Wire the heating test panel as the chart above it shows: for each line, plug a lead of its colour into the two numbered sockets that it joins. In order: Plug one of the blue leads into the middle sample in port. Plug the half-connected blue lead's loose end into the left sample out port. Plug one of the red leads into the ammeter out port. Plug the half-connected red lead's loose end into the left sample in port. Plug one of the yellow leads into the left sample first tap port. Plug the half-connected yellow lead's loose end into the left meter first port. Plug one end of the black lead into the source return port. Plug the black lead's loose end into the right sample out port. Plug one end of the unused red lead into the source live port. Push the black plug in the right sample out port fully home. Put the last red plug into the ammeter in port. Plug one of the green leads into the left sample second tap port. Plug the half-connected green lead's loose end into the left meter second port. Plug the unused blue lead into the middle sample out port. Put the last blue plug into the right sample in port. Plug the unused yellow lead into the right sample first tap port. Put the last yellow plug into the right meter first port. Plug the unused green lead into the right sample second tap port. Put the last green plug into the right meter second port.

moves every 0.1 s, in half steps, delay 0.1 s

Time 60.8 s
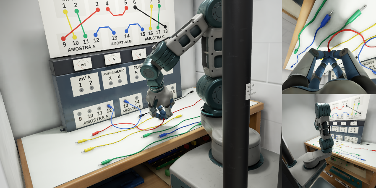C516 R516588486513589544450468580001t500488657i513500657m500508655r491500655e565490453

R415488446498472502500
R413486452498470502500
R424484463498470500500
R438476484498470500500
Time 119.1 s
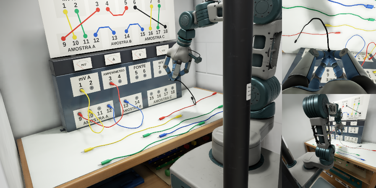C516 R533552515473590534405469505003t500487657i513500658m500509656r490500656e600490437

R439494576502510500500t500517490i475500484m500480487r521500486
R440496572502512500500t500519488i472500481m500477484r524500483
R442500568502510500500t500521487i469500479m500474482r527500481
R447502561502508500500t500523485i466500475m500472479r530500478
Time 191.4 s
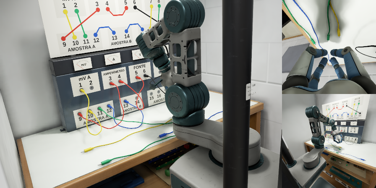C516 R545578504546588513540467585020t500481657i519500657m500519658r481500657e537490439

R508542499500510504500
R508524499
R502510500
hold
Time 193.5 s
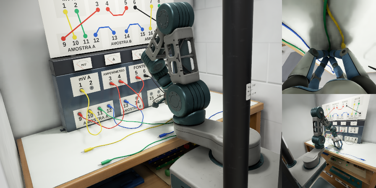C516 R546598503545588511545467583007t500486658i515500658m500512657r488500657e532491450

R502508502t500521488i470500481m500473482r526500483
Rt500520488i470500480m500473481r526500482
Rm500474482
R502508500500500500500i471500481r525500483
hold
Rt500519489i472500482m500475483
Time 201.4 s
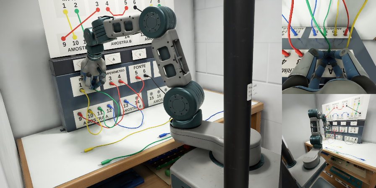C516 R440554513472584546408462513002t500487657i513500657m500508656r491500655e517493445

R504500498
hold
R502500498
hold
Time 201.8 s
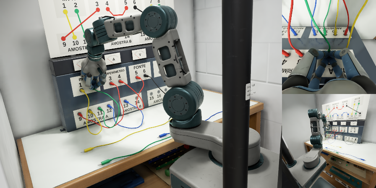C516 R440554513471583547409461513001t500488657i513500657m500508656r491500655e519492444

hold
Rt500521487i469500478m500472479r527500480
Rt500511493i482500489m500486490r514500491
Rt500498499i499500498m500504499r497500500
Rt500494501i506500501m500511502r490500502
Rt500493501i506500501
Rt500493501i507500501
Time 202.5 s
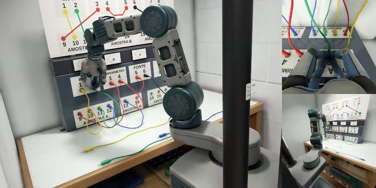C516 R441553513471583547409461513007t500486656i514500656m500512655r488500655e519492444

Rt500495501i506500501m500506502r494500502
Rt500499500i503500500m500506502r494500502
R498500504t500502500i499500500m500506502
Rm500507502r494500503
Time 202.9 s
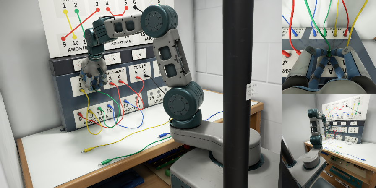C516 R441554512471584546409461513017t500480658i521500657m500516656r484500656e519492443

R498498504500500500500r493500503
Rm500507503
Rm500507503r493500503
R498496504m500507503
R500492502r492500503
R508488497500498502500m500507503
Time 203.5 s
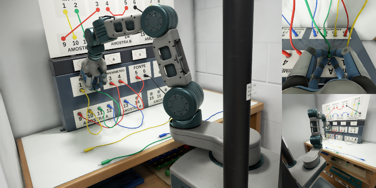C516 R441553512471584546408462513018t500481657i519500657m500518657r482500657e519492443

R519484490500494500500
R535484483500488500500
R550486473498480500500m500497499r503500499
R567488468498472498500m500495498r505500498
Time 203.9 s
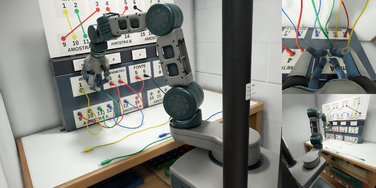C516 R445551510469584545408461509024t500481657i519500657m500524660r476500659e525491441

R581492464498468498500r505500498
R587496460498464498500
R586498456498462498500
R586500452496460498500
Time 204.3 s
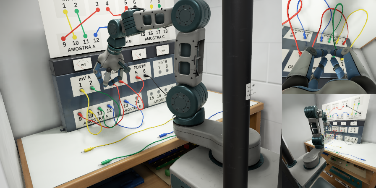C516 R461549502460584537408462488020t500481657i519500657m500520658r480500658e545491436

R584500448496460496500
R584498448498462496500
R581498446498462496500
R581498446496460496500
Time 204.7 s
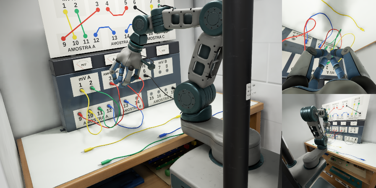C516 R479549491453585524415463463020t500481657i519500657m500520658r480500658e564495429

R582498448496460496500
R584500450496460496500
R582500448498460498500
R576508451498460498500
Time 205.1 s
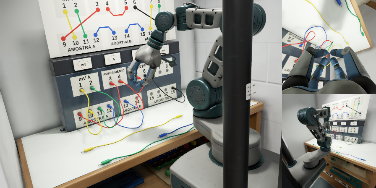C516 R496548480450586510428465441020t500481657i519500657m500519658r480500657e577499426

R564520458498460496500
R549538467498460496500
R532554479498460496500
R519570488498460496500
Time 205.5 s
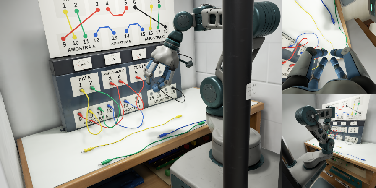C516 R510553470451587496447466423020t500481657i519500657m500519658r480500658e584498424

R508586495498462496500
R504592500500464498500e488480541
R504588500502468498500e499478556
R508578499502474498500e510480563
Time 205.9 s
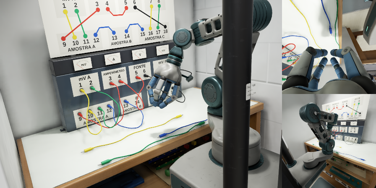C516 R513570468455587481470465411020t500481657i519500657m500519658r480500658e581495431

R508564497502480498500e512484559
R508546497502488498500e510490541
R506528495e508494521
R504514496502498500500e507496507
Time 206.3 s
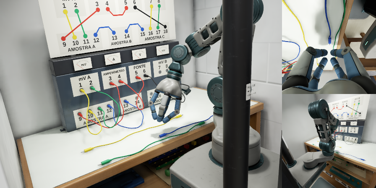C516 R514584468460588474485466407020t500481657i519500657m500519658r480500657e582491443

R502506498e504498502
hold
hold
hold
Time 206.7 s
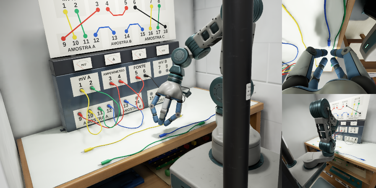C516 R515586467460588474486466407020t500481657i519500657m500519658r480500658e583491445

hold
R500508500
R500518500502502500500e501498516
R500532500e502496526
R502540498e495498531
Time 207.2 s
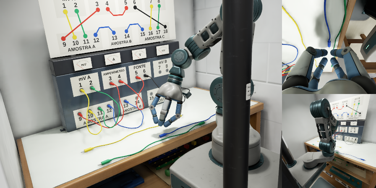C516 R515588467460588475485467407020t500481657i519500657m500519658r480500657e583490446

R500540500500502500500e491500529
R500532500e490500523
R500520500e493500515
R500510500t500505500i495500500m500495500r505500500
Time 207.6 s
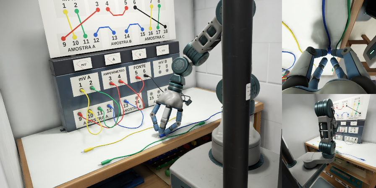C516 R515596467460588475484467407020t500481657i519500657m500519658r480500658e581490452

R500506500
R500506500t500505500i495500500m500495500r505500500
Rt500504500i495500500m500495500r505500500
R500506500t500509495i486500493m500486493r513500493
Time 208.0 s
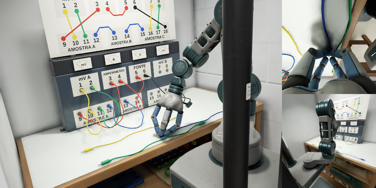C516 R515598467460588476484467407011t500485658i516500658m500515658r485500658e580490453

R500508498t500518489i473500483m500474483r526500483e503504508
R500508498t500522486i468500478m500470479r530500479e505504508
R500508498t500520488i470500480m500474482r526500482
Rt500522487i468500478m500473480r527500480
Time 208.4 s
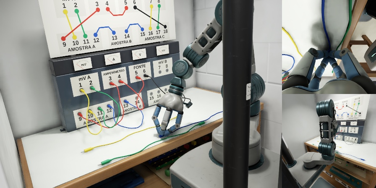C516 R515598467460588476484467407002t500487657i513500657m500509655r491500655e581491454

Rm500473480
hold
hold
R498504498
R500498500
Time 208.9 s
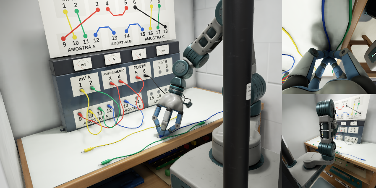C516 R515598467460588476484467407002t500487657i513500657m500508655r491500655e581491454

R500486500
R498472500500502500500t500520489i471500481m500476484r524500484e523500486
R498462504498504498500t500515492i478500487m500483489r517500489
R501460508494508497500t500512494i483500491m500487493r513500493
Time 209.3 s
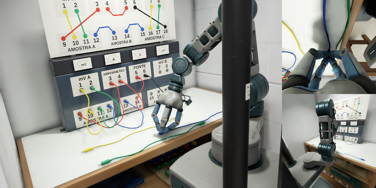C516 R515594467460589476483467407002t500488657i513500657m500509655r491500655e583491453

R498466516491516495500t500513493i481500489m500485491r515500491
R498474520487522495500t500515491i477500486m500482488r518500488
R498484524483526494500t500516491i476500485m500480487r520500487
R497492530481530492500t500519489i472500482m500477484r523500484
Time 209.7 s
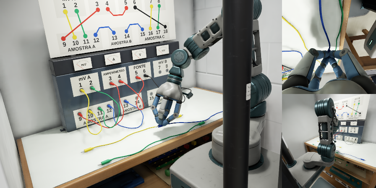C516 R515588471460588475470461413003t500487657i513500657m500509655r490500655e585490451

R497496532481532492500t500521487i469500479m500474481r526500481
R499496532479532494500t500523485i466500475m500471478r529500478
R499494532480532496500t500524484i465500474m500470477r530500477
R497496532480532498500
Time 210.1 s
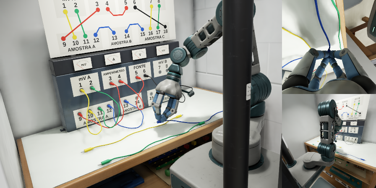C516 R514586477459587471448452429002t500488657i513500657m500508655r491500655e583491456

R497496530480532498500
R499496532480532500500
R499496532480532502500
R499496530480532502500
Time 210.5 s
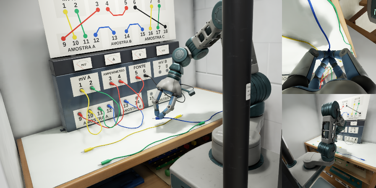C516 R513585484453582469433443452002t500488657i513500657m500508655r491500655e581493462

R499496530480532504500t500522486i468500477m500473480r527500480
R499496530478532504500t500517490i475500484m500480487r520500487
R499496532478532506500t500513493i481500489m500486491r515500491
R499496532481532508500
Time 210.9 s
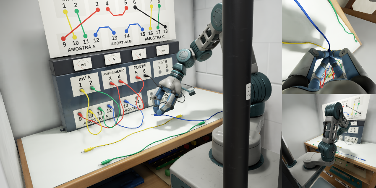C516 R513584491443576469426436478002t500487657i513500657m500509655r491500655e581494468

R499496530483532508500t500512494i483500491m500487493r513500493
R499496528483532510500i483500490
R499496528481532512500
R499496530481532512500
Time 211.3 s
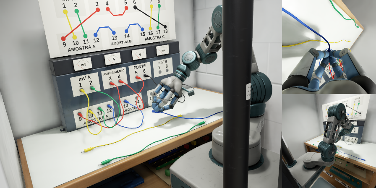C516 R512583497432568474428431505003t500487657i513500657m500509656r490500656e583496472

R497498534483530512500
R492498539485530513500
R484500548487530513500
R477502554489528513500t500513493i481500489m500485491r516500491
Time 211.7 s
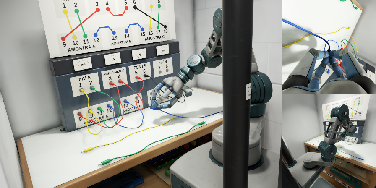C516 R510582506421559483439427529002t500488657i513500657m500509656r490500656e585498476

R471502559491524513500t500511494i482500490m500486492r514500492
R470504565491522513500t500514492i479500487m500483489r517500489
R470504565493518511500t500516491i475500485m500480487r521500487
R474504565497514506500t500518489i472500482m500477484r524500484
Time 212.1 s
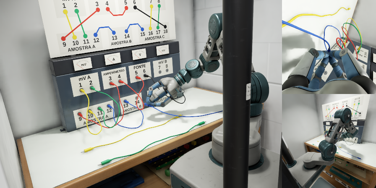C516 R504583519414550493452425545002t500488657i513500657m500509656r490500656e583502485

R480502562498510504500t500521487i469500479m500474481r527500481e493526531
R487500557t500518489i472500482m500477484r523500484
R493500549t500516491i475500485m500480487r520500487
R494500541t500515491i477500486m500482488r518500488
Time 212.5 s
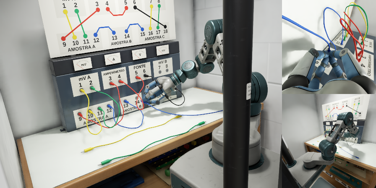C516 R500583532412548496456424548002t500488657i513500657m500509655r491500656e580508492

R492500527t500511494i482500490m500487492r513500492
R496498516t500514493i479500488m500484490r517500490
R499500508t500516491i475500485m500480487r520500487
Rt500519489i472500482m500477484r524500484
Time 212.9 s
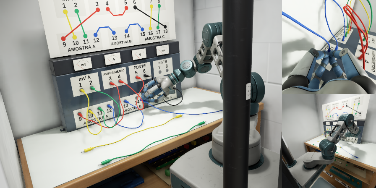C516 R499583537412548497456424548002t500488657i513500657m500509656r490500656e579510496

Rt500521487i469500479m500474481r527500481
Rt500523485i466500475m500471478r529500478
Rt500524484i465500474m500470477r531500477
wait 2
R497500506
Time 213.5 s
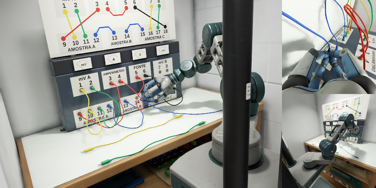C516 R499583537412548497457424548002t500488657i513500657m500508655r491500655e579511496

R493500513
R488500519500502500500
R486500523
R486500523500502500500
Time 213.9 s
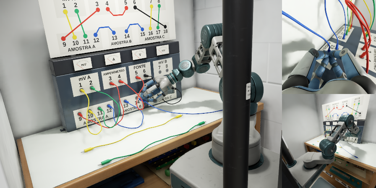C516 R497583540412548497457424548002t500488657i513500657m500508655r491500655e578512497

R488500519500502500500
R491500515
R495500511
R497500508
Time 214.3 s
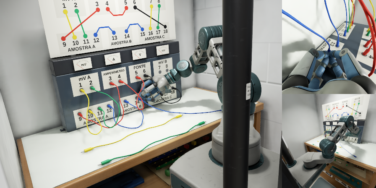C516 R495583544412548498457424549002t500488657i513500657m500508655r491500655e576514500

R497500506
hold
hold
hold
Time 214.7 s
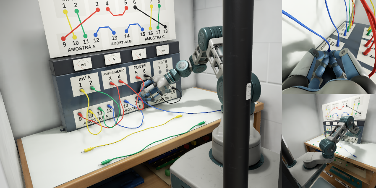C516 R495583545412548498457424549001t500488657i513500657m500508655r491500655e575514500

R495498507504506502500
R495498509508512503500
R495498509509516505500
R495498511509516505500
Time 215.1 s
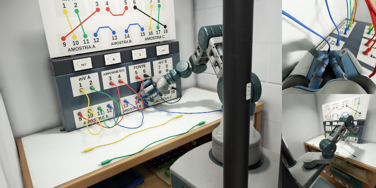C516 R494583545412547504461422548002t500488657i513500657m500508655r491500655e575513499

R494498517
R490498521
R488500523
R490500519
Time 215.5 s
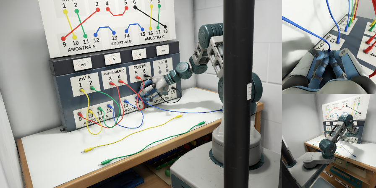C516 R493583546411545508464420549002t500488657i513500657m500508655r491500655e575512498

R490500519
R492500517
R495500511
R498500504
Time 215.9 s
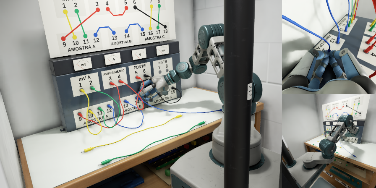C516 R493583546411545508464420549002t500488657i513500657m500508655r491500655e575512498

R500500500
R502500498
R502500498
hold
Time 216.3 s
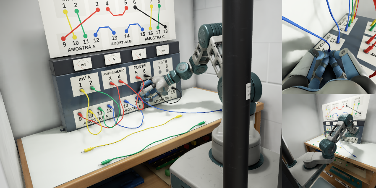C516 R494583546411545510465420548002t500488657i513500657m500508655r491500655e575511497

R502500500
hold
Rr530500477
Rt500517489i474500482m500479485r522500485
Rt500504496i491500494m500496496r504500496
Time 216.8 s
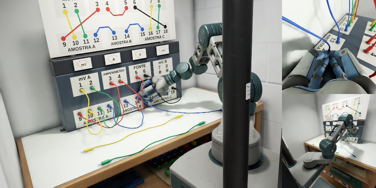C516 R494583546411545510465420548002t500488657i513500657m500508655r491500655e575511497

R502500498t500495500i504500500m500509502r492500502
Rt500493500i506500500m500511502r491500502
Rt500493501i507500501m500511503r492500502
Rt500495501i506500501m500510503r493500502
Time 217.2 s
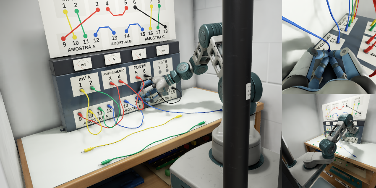C516 R494583546411545510465420548010t500484657i515500657m500513656r487500656e576511497

Rt500499501i505500501m500509503r494500502
Rt500501500i501500500m500510503r494500502
Ri499500500r494500502
Rm500510503r493500502
Ri498500500m500510504
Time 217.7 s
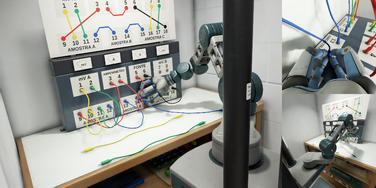C516 R494583545411545510465420548018t500481657i520500658m500517656r482500656e576511497

Rm500510504
Rm500510504r493500503
R500496504m500510504
R506494501m500511505r493500503
R518490494
R529490485502500498500r495500502
R539488466503500494500m500505502r501500500
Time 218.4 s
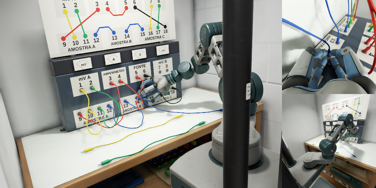C516 R496582545411545510465420548024t500481657i519500658m500523659r477500659e577510496

R546488452505500491500m500500499r504500499
R549490439507500491500m500497499r505500498
R548492431505500489500m500496498
R547490427505504487500m500494498
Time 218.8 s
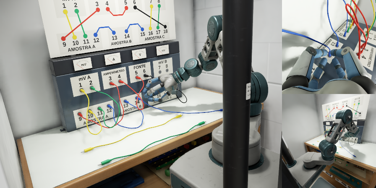C516 R506580536414549512461420545027t500481657i519500658m500527660r479500658e583503486

R545488425507508487500m500494498
R541482428507514485500
R540476434505520486500m500497499e528466369
R538472438503526486500e537476356
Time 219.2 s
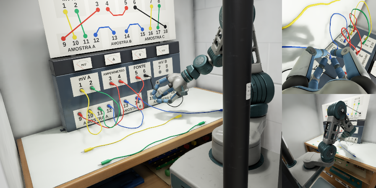C516 R516578520419555521457421544021t500481657i519500658m500521658r481500657e589493465

R541468446502530484500e544488351
R547466461502532484500e551500363
R552468475502534484500e562510388
R559470490500534484500e563514418
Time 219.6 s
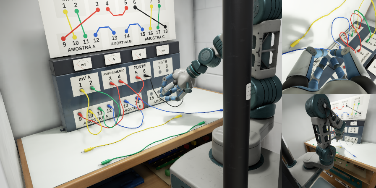C516 R525572510432563538459425551020t500481657i519500658m500519658r481500657e598490435

R564470502499536486500e557512444
R567472510499536484500e549508465
R567474512499534484500e536502479
R568476514497534484500e525498488
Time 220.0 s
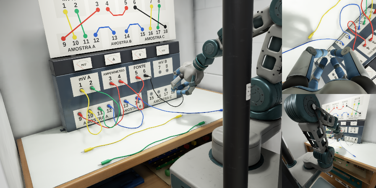C516 R540566509452569554466429561020t500481657i519500658m500519658r481500657e611493421

R568476514495534484500e514496495
R568476516495536484500e508496501
R568478516495536484500
R568478518493534485500
